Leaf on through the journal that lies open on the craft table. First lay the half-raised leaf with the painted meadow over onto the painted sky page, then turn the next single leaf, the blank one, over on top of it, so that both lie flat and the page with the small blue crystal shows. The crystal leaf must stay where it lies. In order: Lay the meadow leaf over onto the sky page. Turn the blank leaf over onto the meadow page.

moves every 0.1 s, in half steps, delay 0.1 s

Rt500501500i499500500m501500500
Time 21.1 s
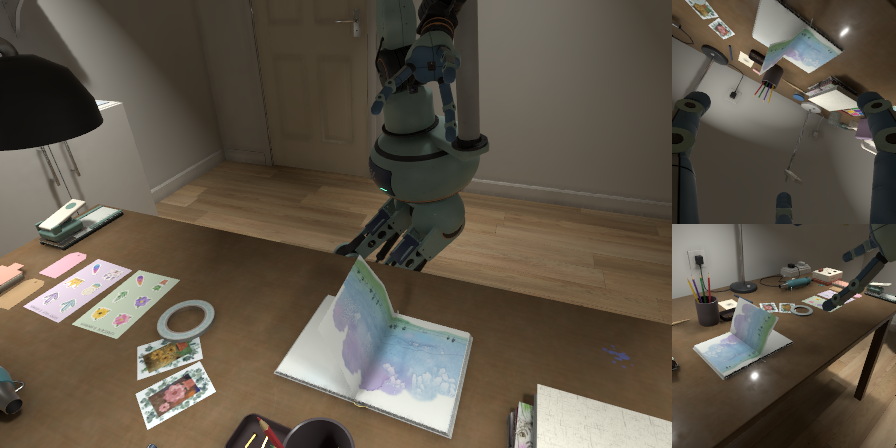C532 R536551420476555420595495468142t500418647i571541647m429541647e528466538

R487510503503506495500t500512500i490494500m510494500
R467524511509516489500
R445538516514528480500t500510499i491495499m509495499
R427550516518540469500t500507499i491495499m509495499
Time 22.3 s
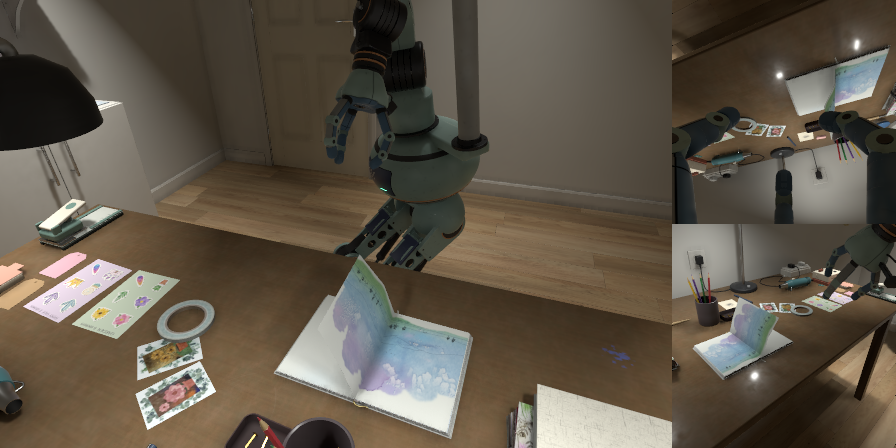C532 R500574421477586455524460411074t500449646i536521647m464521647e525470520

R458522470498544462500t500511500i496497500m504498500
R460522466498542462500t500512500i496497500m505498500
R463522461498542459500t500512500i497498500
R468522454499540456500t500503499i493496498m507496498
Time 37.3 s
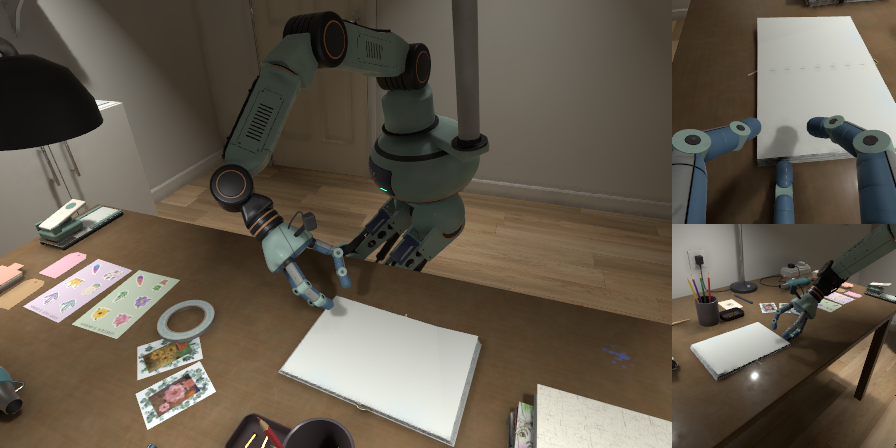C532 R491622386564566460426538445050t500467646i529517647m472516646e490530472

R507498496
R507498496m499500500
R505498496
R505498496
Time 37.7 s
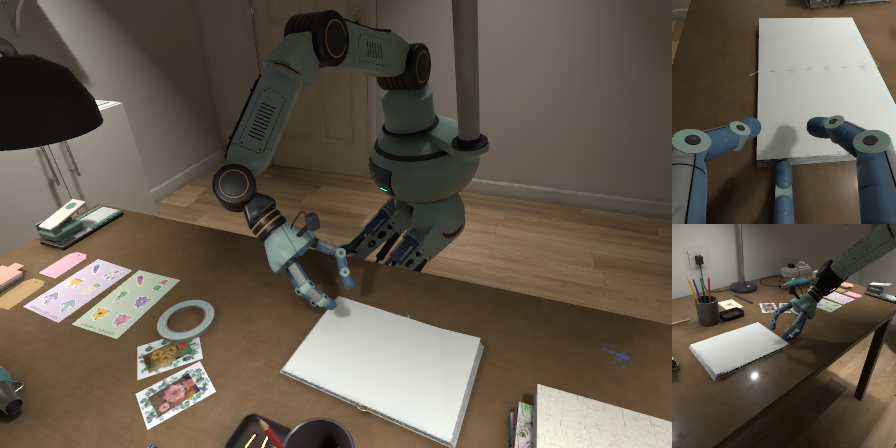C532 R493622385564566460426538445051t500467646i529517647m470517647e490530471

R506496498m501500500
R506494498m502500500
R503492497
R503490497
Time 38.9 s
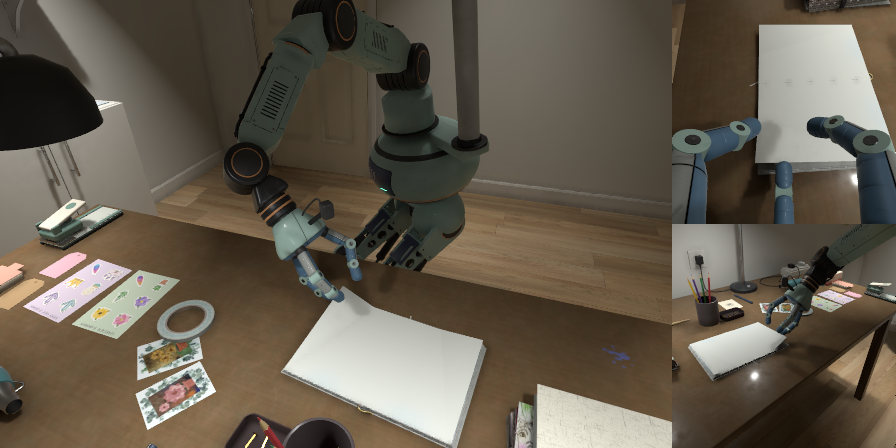C532 R496615382556574463422532446050t500467646i529517647m471516647e496522471

R510490494505500509500
R506492498504500507500
R503496500502500506500
R503496500502500506500
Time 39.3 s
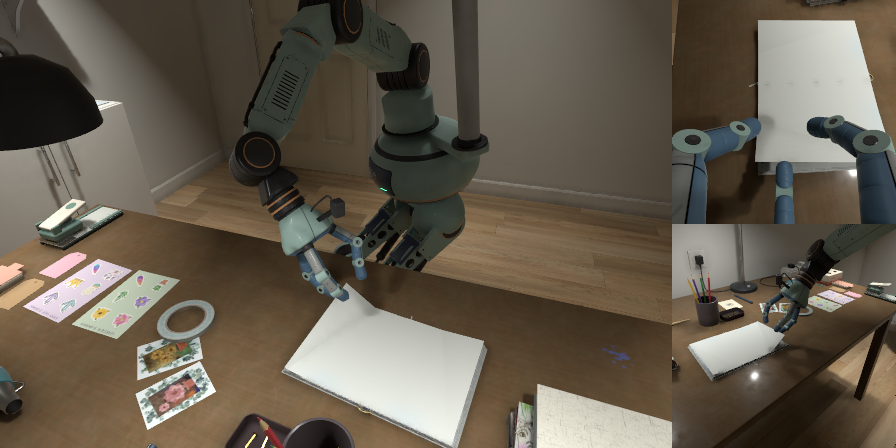C532 R498613381552578465420530447050t500467646i529517647m472517647e498519471

hold
R501496502
R502492499500500497500
R505486496496500493500
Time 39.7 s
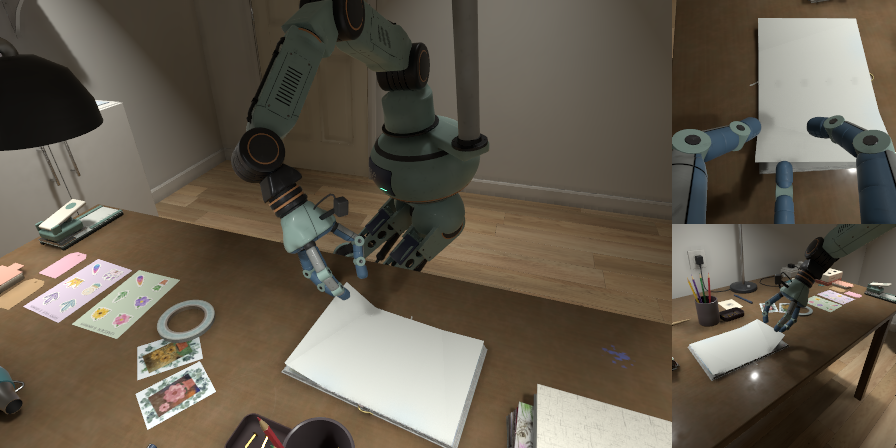C532 R498612381551579466420529448050t500467646i529517647m472517647e499518471

R509478495494500487500
R510472494491500484500
R506480495494500487500
hold
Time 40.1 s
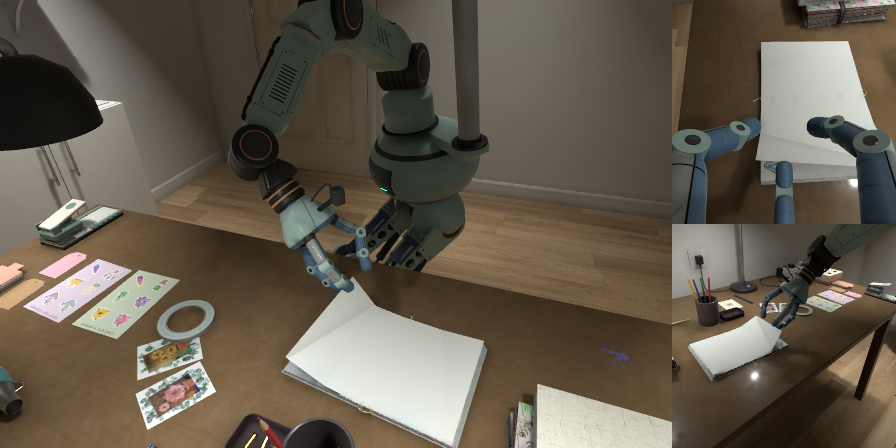C532 R500607380558572462423534446050t500467646i529517647m472517647e498518472

R500500500
hold
hold
hold
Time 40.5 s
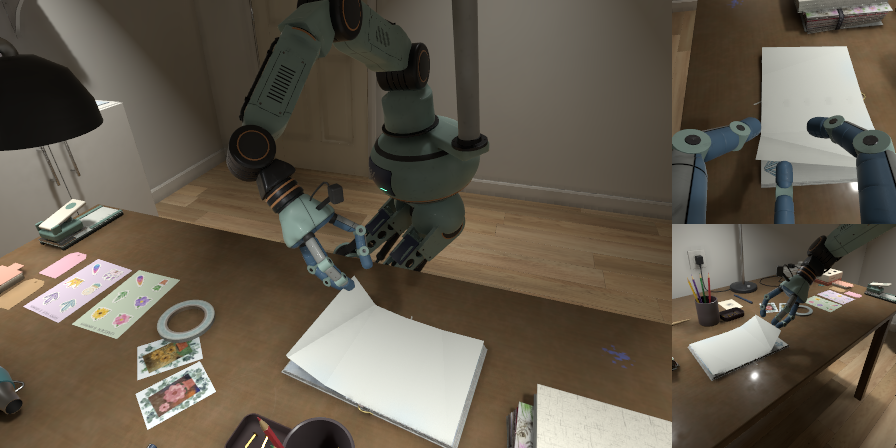C532 R500607380559571462423535446050t500467646i529517647m472517647e497519472

R515486492501502502500
R529472485503508503500
R542466479503516503500
R553472475501522502500
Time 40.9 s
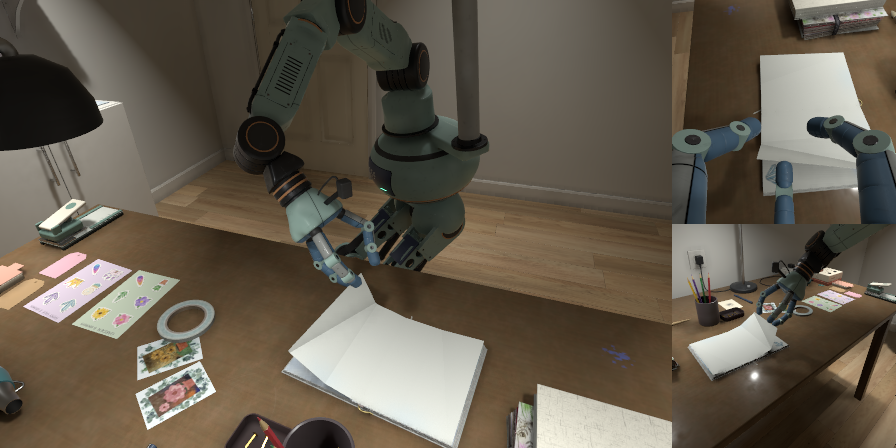C532 R505602377555573459419534452050t500467646i529517647m472517647e501513472

R560478471501526502500
R566484469501528502500
R570492471501528502500
R573502471501526502500
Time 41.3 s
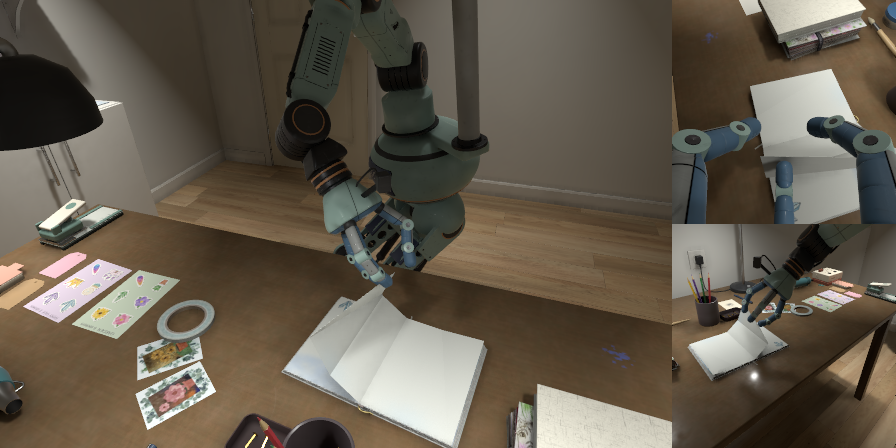C532 R519599370546573450411534469050t500467646i529517647m472517647e510506473

R569512469501522502500
R566522469501518502500
R557528474501514502500
R547530478500512500500
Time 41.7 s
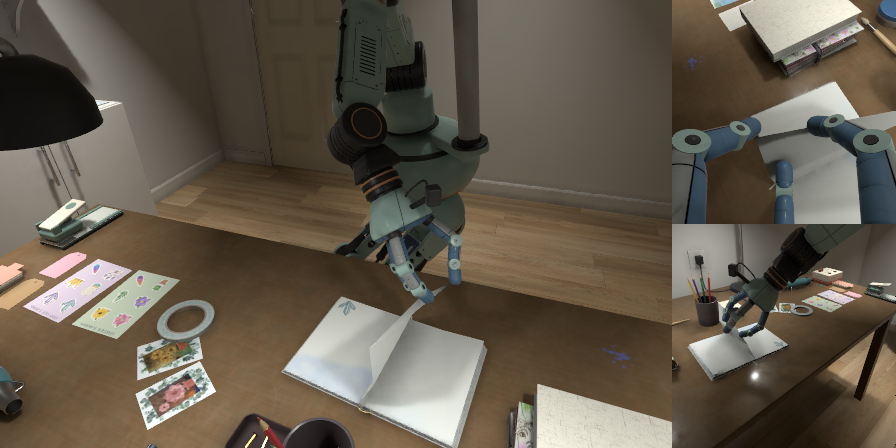C532 R533603363537574445407533482050t500467646i530516647m472517647e519506469

R528520486i498500500
Ri498501500
R500498500500500500500i499500500
hold
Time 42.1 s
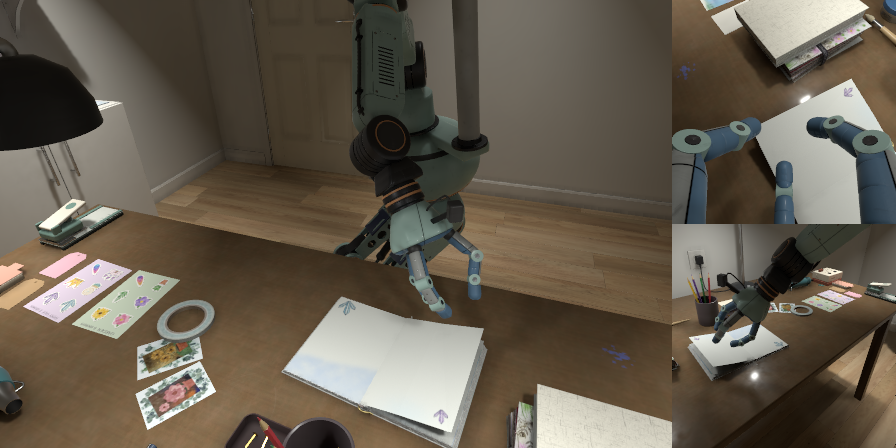C532 R536605361536574443407533485050t500467646i528517647m472517647e521507468

hold
R496484520t500494500i506503500m494503500
R492468539501498502500t500482500i516509500m484509500
R488456553504496502500t500471500i525514500m475514500
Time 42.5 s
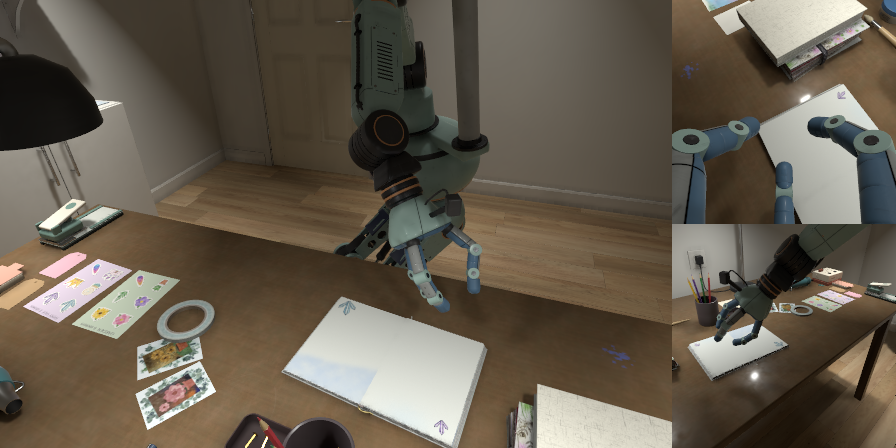C532 R536602365536574444407533484063t500460647i534520647m466520647e520503471

R488452559504496502500t500465500i531518500m469518500
R483450563505496503500t500470500i529517499m471517499
R480448565505494503500t500483500m481511499
R479452561504494502500t500493500
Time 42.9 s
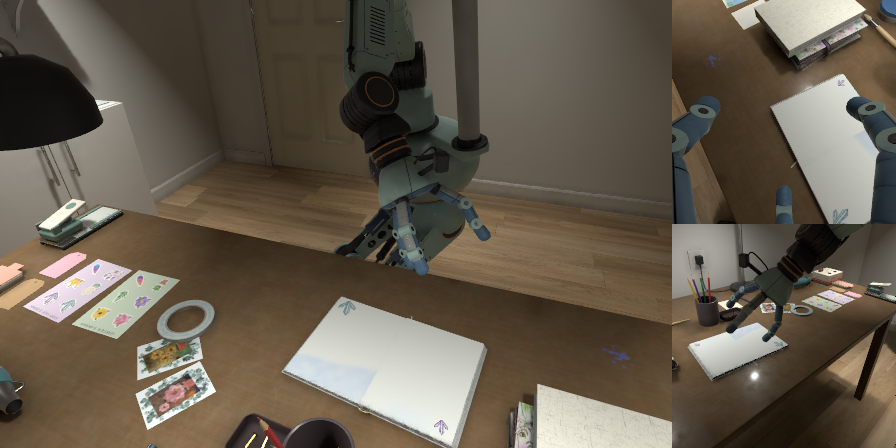C532 R532591379536577447407532482142t500421647i569540647m431540647e519491482

R478458554504496502500t500495500
R481464546504496502500t500497499
R488470537504496502500t500499499
R493484522t500501500
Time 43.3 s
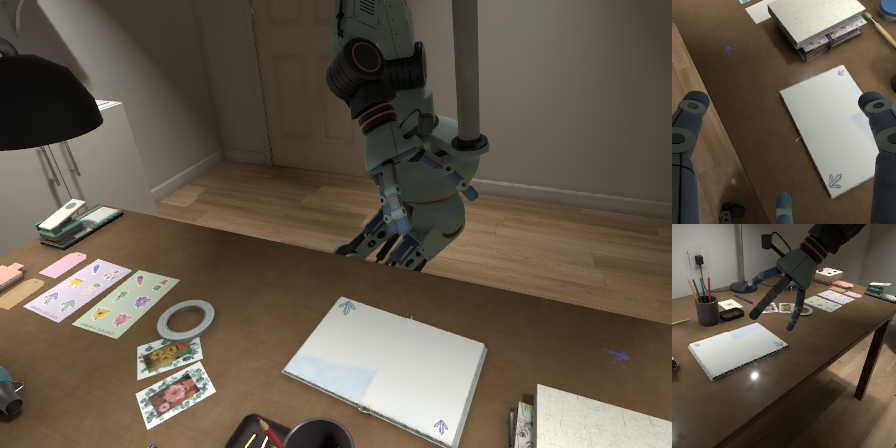C532 R529583389536578449407531480142t500417646i571541646m429541647e518484492

R495494507
hold
hold
hold
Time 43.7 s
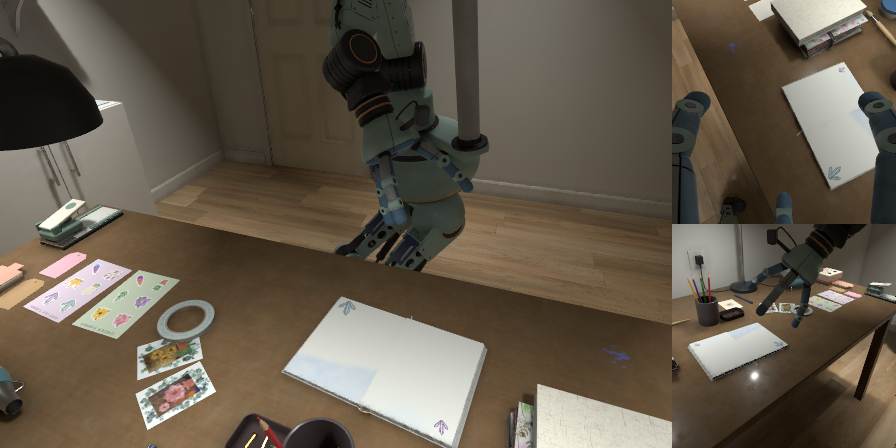C532 R528582390537579450407531480142t500418647i571541646m429541647e518483493

hold
hold
hold
hold
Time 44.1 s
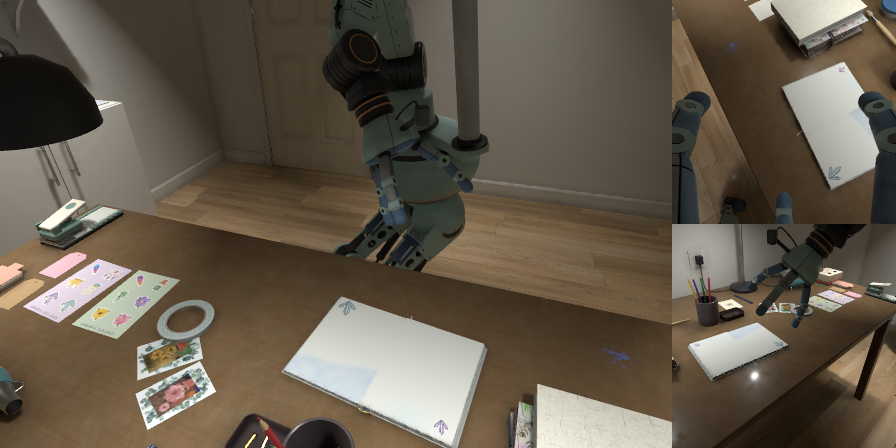C532 R528582390537579450407531480142t500418647i571541646m429541647e518483493

hold
hold
hold
hold
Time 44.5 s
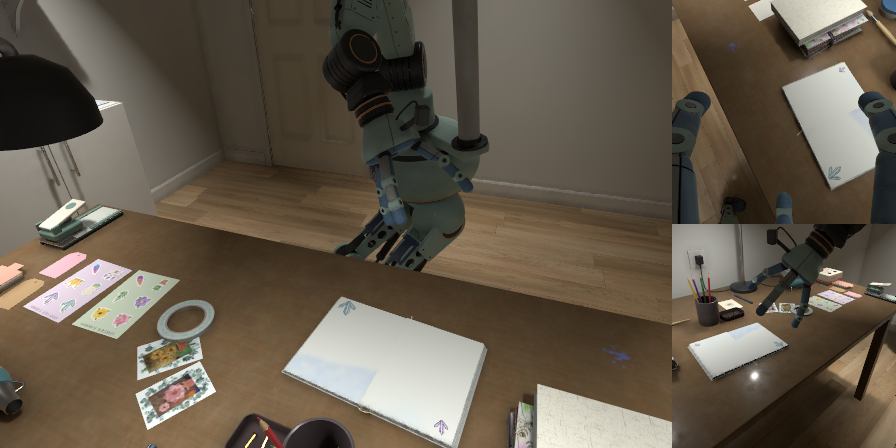C532 R528582390537579450407531480142t500418647i571541646m429541647e518483493

done
